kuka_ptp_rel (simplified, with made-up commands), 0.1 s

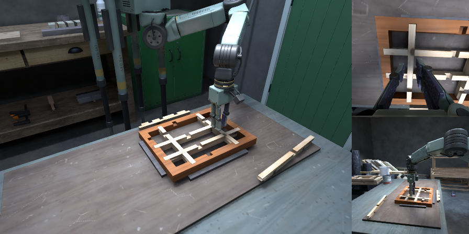R joints -44 109 99 114 78 73 -54, 680 -95 78, 5 -1 -100, -22 -98 0, 26. Torso joints 583. Base. Camera 1028 -672 538, -59 59 -55, 71 71 0

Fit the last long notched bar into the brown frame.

PTP_REL {A1 0.37, A2 0.52, A3 -0.02, A4 -1.95, A5 -0.97, A6 0.46, A7 -2.68}
